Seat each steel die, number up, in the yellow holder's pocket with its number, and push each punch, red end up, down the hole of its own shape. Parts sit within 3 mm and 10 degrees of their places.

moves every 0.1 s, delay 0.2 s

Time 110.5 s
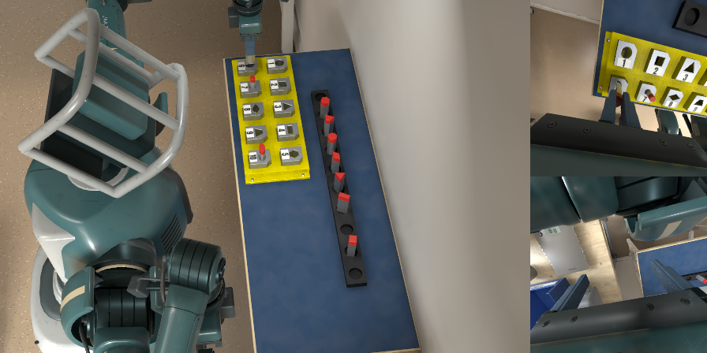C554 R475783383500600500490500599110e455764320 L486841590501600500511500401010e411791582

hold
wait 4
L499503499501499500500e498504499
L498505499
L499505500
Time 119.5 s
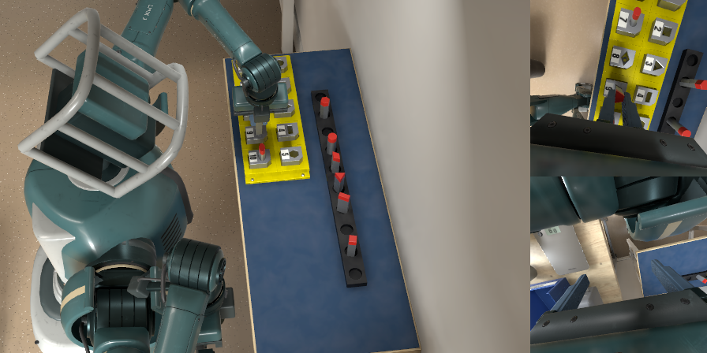C554 R475783383500600500490500599110e455764320 L492844539497597526599500512014e446780581

L500510500
L500509500
L500508500
hold
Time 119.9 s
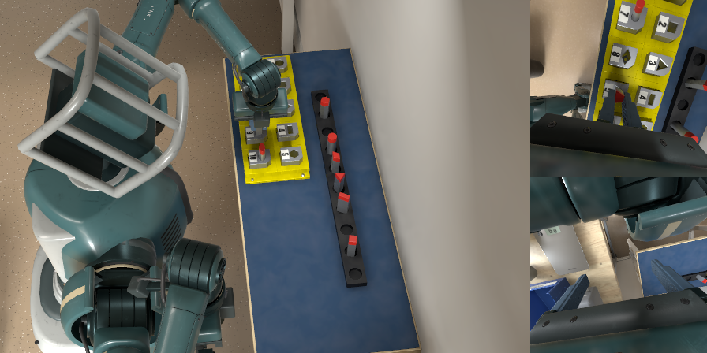C554 R475783383500600500490500599110e455764320 L492848539497597526599500512014e447781581

hold
hold
L500503500500500500510
hold
hold
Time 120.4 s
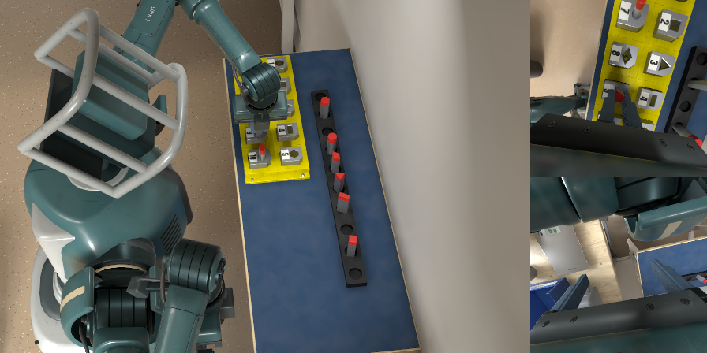C554 R475783383501600500490500599110e455764320 L492849539497597526599500512014e447781581

hold
L500493500
L500483500
L501477499
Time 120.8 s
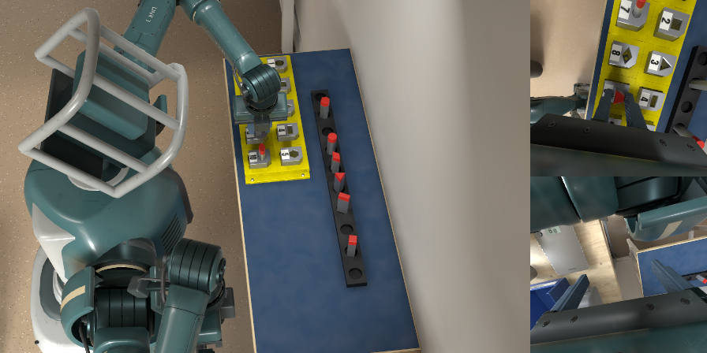C554 R475783383500600500490500599110e455764320 L492850539497596526599500512024e447781581

L502475498
L509479496499500500500
L517487492497500500500e513488495
L528495486496501500504
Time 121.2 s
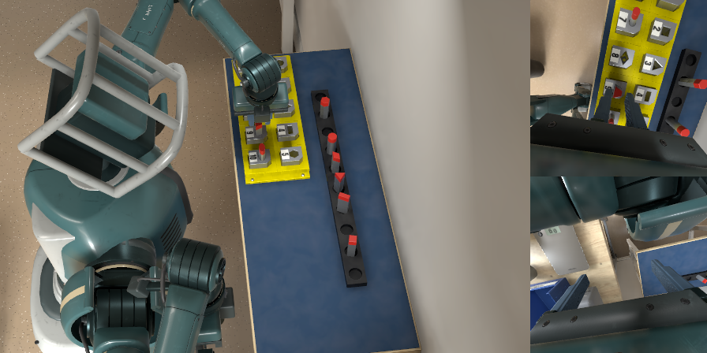C554 R475782383500600500490500599110e455764320 L492841538497597526599500512024e447779581

L538498480493501499500
L546499476491501499500
L550500474489501498500
L550501473489501498500
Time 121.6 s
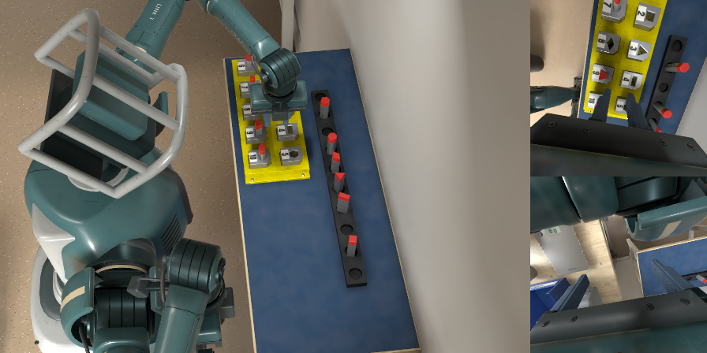C554 R475782383500600500490501599110e455764320 L506838531498598518599500511028e460774576

L546503475490501499500
L539506480493501499500
L529510486495500499500
L517510491497500499500
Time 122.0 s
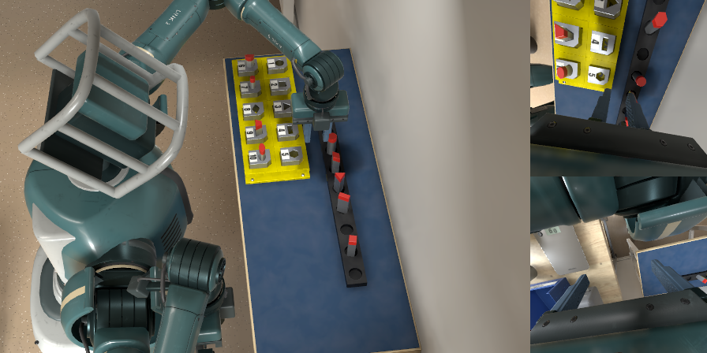C554 R475783383501600500490501599110e455764320 L527838521499600503600501509028e474775568

L507506497
hold
L500501500
hold
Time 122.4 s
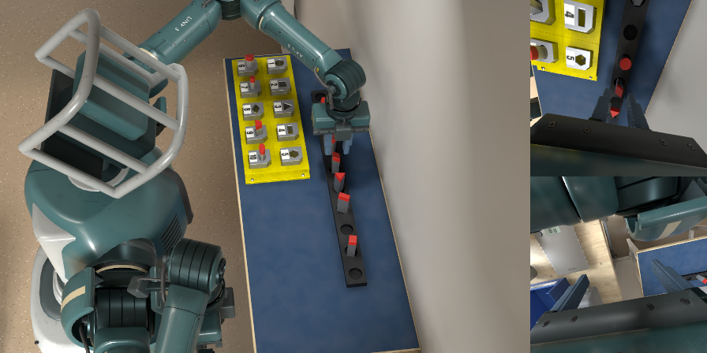C554 R475783383500600500490501599110e455764320 L533841518499600500600501509028e477776565

hold
hold
L500506500500501500500
L501512499500502500500e502502499
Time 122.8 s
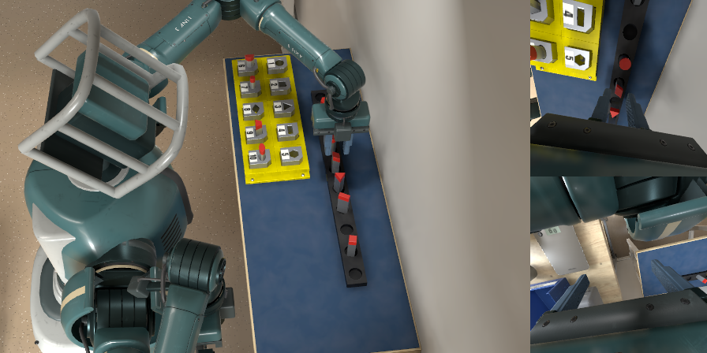C554 R475783383500600500490500599110e455764320 L533842518500600500600500509028e477777565

L501516499500502500500e503503498
L500517500e502505499
L499514500
L500509500500500500479
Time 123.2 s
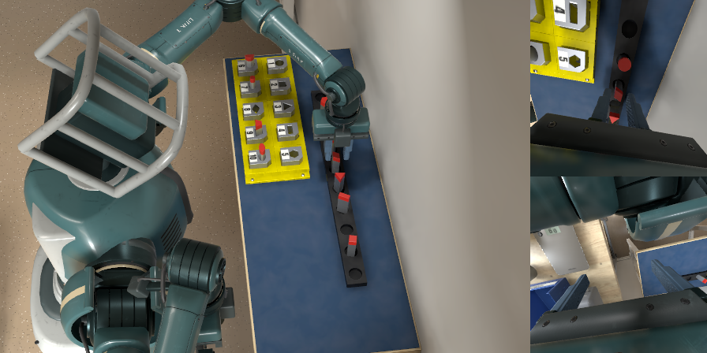C554 R475783383500600500490500599110e455764320 L534848517500600500600500506028e478778565

L500505500
hold
hold
hold
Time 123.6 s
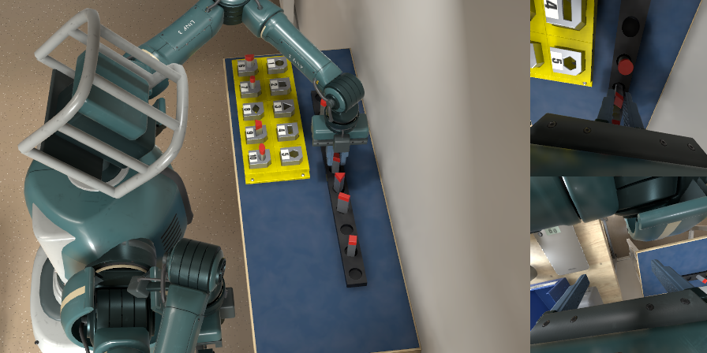C554 R475783383500600500490500599110e455764320 L534851517500600500600500506013e478779565

hold
L500498500
L499488500
L498477501
L492475504500501500500
L485478508500503500500
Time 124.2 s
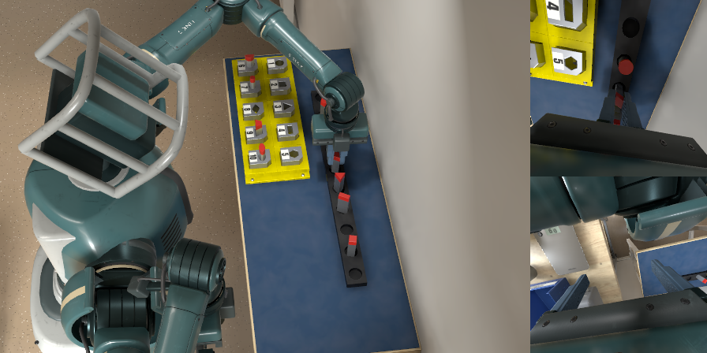C554 R475783383500600500490500599110e455764320 L533849517500600500600500506013e478779565

L476486514500506500500
L468495522500508500500
L463499533500512500500
L461500542500516500500
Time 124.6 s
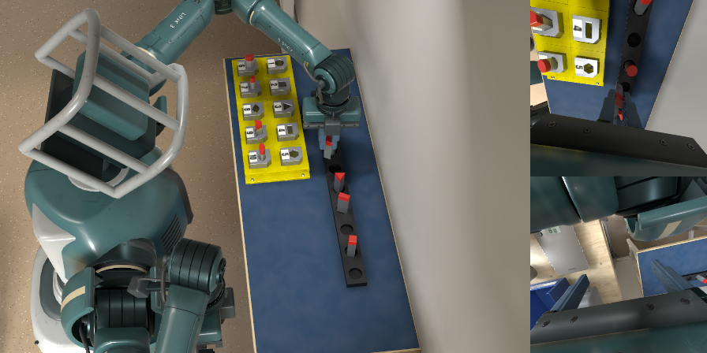C554 R475783383500600500490500599110e455764320 L527840521500600500600500502013e471776570

L463500548500517500500
L465500550500517501500
L463500545500516501500
L459501537500515500500
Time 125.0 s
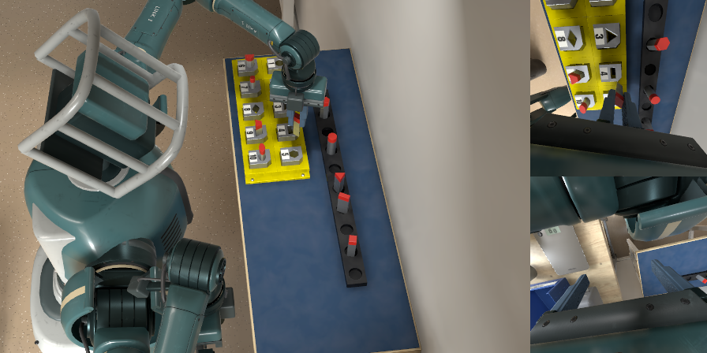C554 R475783383500600500490500599110e455764320 L511840538501600500598499481013e449780581

L462503527501511500500
L470504518501506500500
L484503508500503500500
L495502502
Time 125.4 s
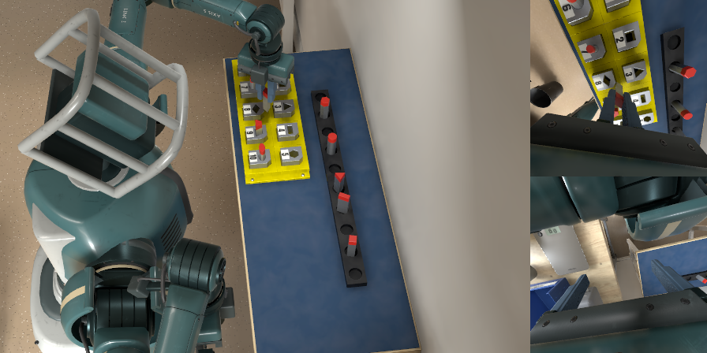C554 R474782383500600500490500599110e455764320 L494840554501600500592499460013e425787584

L500501500
hold
hold
L500503500501500501500
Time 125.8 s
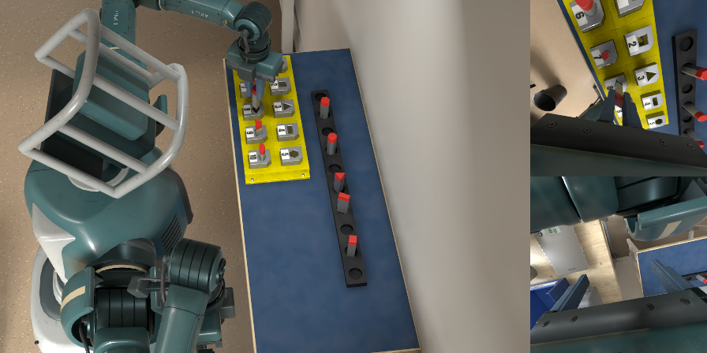C554 R475783383500600500490500599110e455764320 L490841556501600500591499458013e420788583

L499507500501501501500
L499508500
L500507500
L500507500
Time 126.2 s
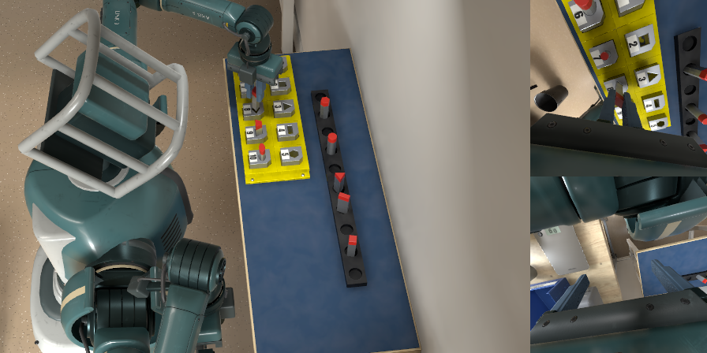C554 R475783383500600500490500599110e455764320 L490843556499600501590501457013e420788584

L500509500
L500511500
L500510500
L500509500
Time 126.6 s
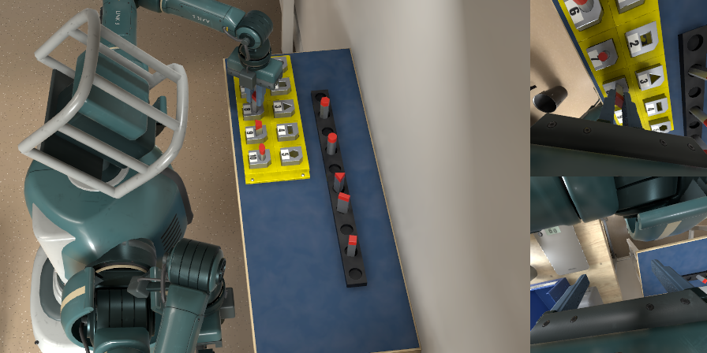C554 R475783383500600500490501599110e455764320 L490847556500600501590501457013e420788584

L500508500
hold
hold
hold
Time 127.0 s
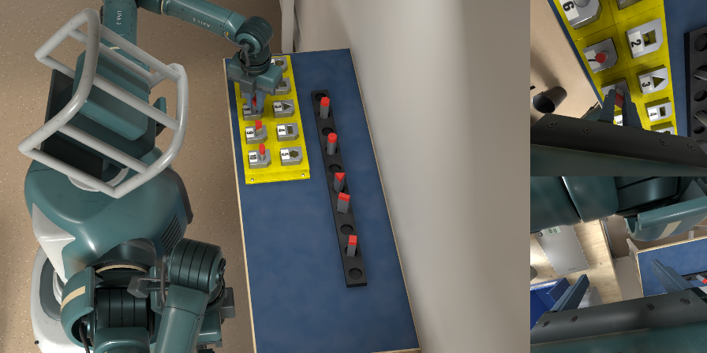C554 R475782383500600500490500599110e455764320 L490850556500600501590501457013e421788584

L500502500500500500511
hold
hold
hold
L500493500
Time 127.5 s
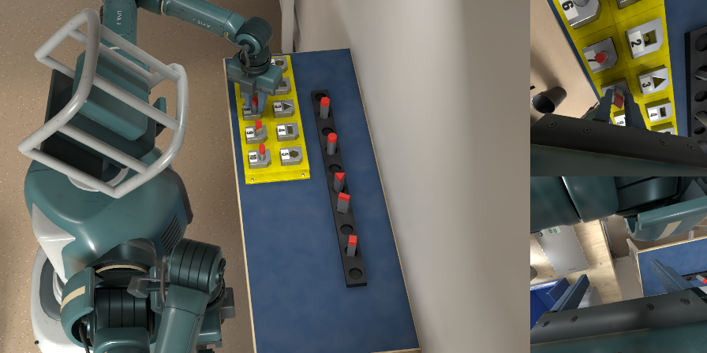C554 R475783383500600500490500599110e455764320 L490851556500600501590501457024e421788584

L500483500
L500474499
L501469498
L505473491500499500500
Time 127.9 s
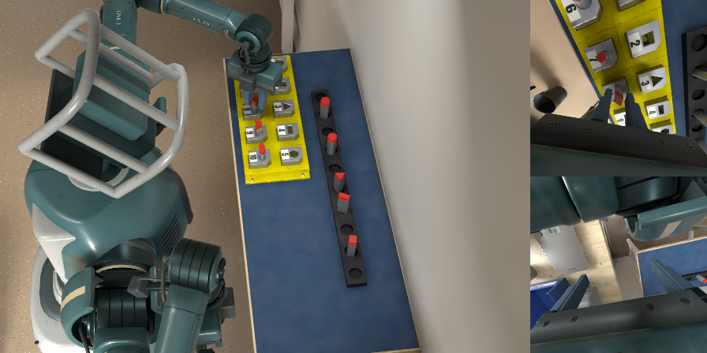C554 R475783383500600500490500599110e455764320 L490846556500600501590501457024e420788584

L512484478
L519492465500498500500e538487499
L524496455500496501500e550482497
L528498450500495500504e557478492
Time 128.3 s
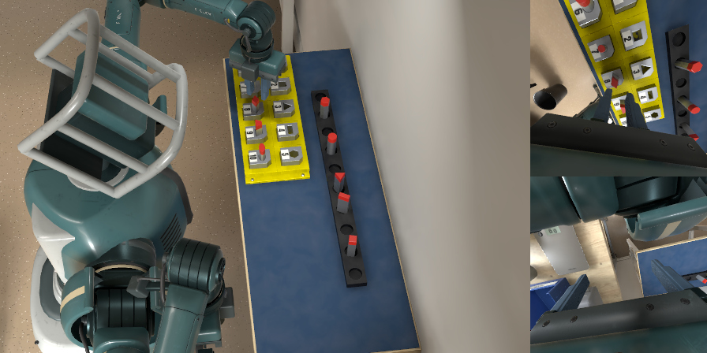C554 R474782383501600500490501599110e455764320 L492837552500600501591500458024e425787584

L528499448500495500500
L528499448499495500504
L528500448499494500500
L529500448499494500500
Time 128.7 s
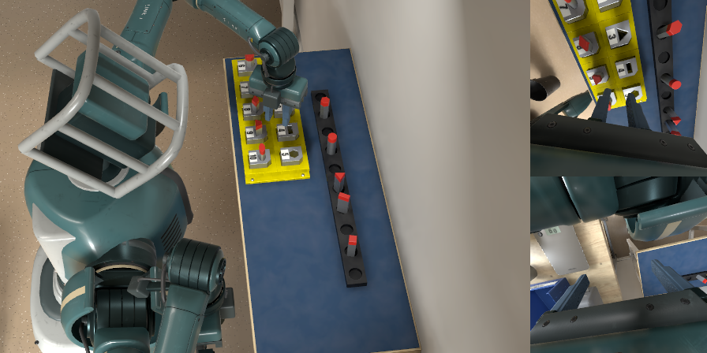C554 R475783383500600500490501599110e455764320 L504836531500600501593501464028e449778581

L529500447500494500500
L530499446500494499500e549490462
L529499447499494499500e544491458
L529500447499494499500
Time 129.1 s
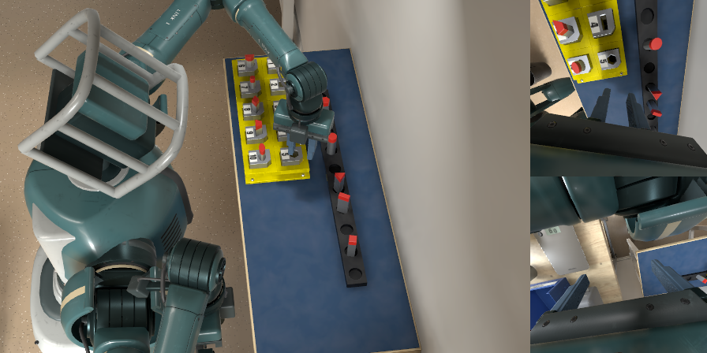C554 R475782383501600499490501599110e455764320 L516835508499600501596501472029e473773568

L529501447499494499500
L529502448499495500500
L527505452500496500500
L522510461500497499500
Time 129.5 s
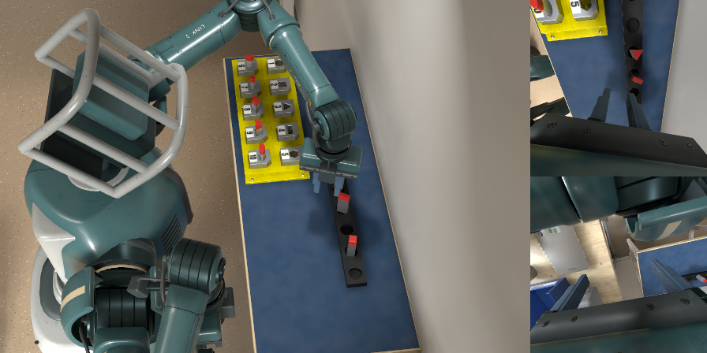C554 R475783383500600499490501599110e455764320 L529835485500600500598500481029e491771548

L516515472
L511514485
L505509494
hold
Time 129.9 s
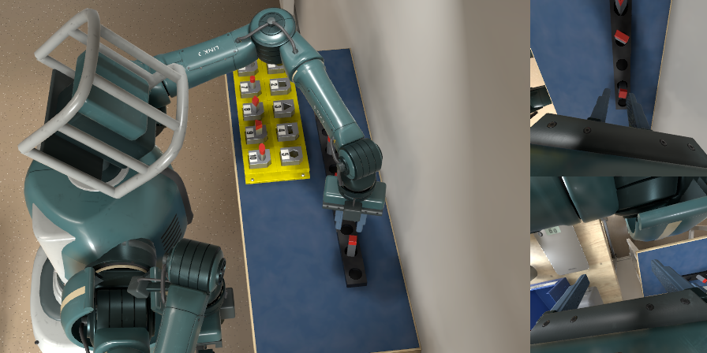C554 R475783383501600499490501599110e455764320 L539840466500600500599501485029e501775529

L500501501
hold
hold
hold
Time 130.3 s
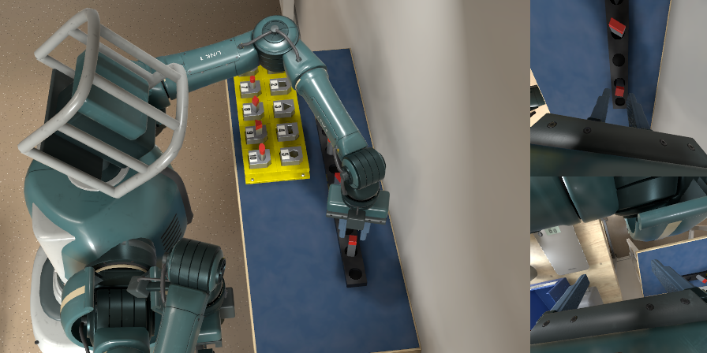C554 R475783383500600500490500599110e455764320 L539842466500600500599500485029e501775529

L501505499500498500500
L501511498500497500500
L501515498500498500500
L501516499
L500514500
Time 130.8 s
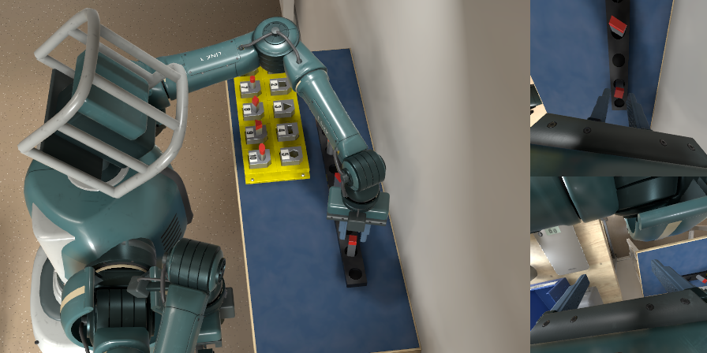C554 R475783383500600500490500599110e455764320 L540845465500600500599500488029e502777528

L500510500500500500478
L500505500
hold
hold
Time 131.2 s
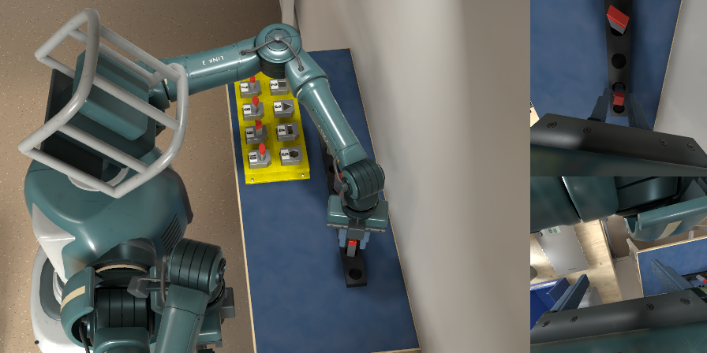C554 R475783383500600500490500599110e455764320 L540850465500600500599500488025e502779528

L500498500
L500488501
L499478502
L493476508500499500500
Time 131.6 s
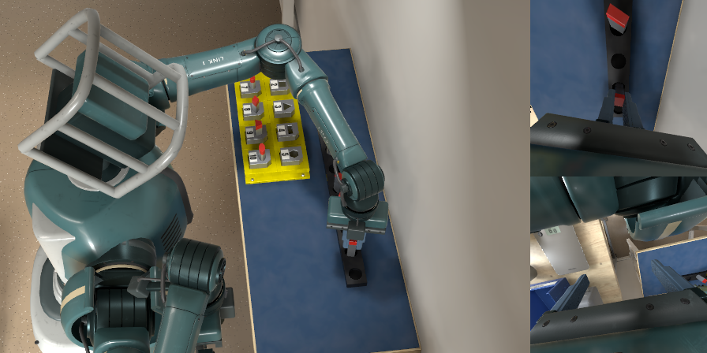C554 R475783383500600500490500599110e455764320 L540850465500600500599500488015e502779528

L485480516
L476487528500499500500
L469494539500498500500
L466499548500497501500e471492549
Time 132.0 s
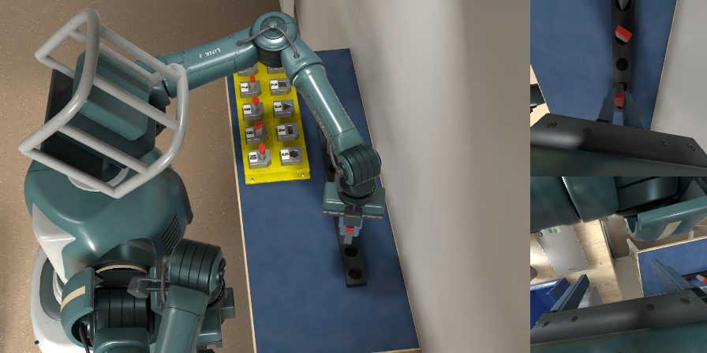C554 R475783383500600500490500599110e455764320 L537841469500600500599500489015e500774533

L467500552500496501500
L471500556500496501500
L476500559500496501500
L481500561500496501500
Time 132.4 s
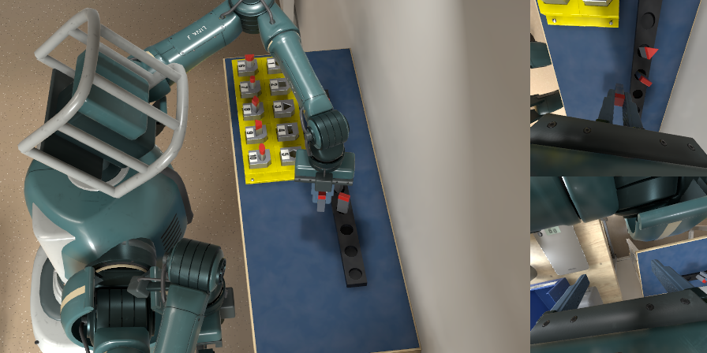C554 R475783383500600500490500599110e455764320 L523840488501600500600499493015e488771553

L486500561501496500500
L489500561501496500500
L491501561500496501500
L492501561500496501500e454509520
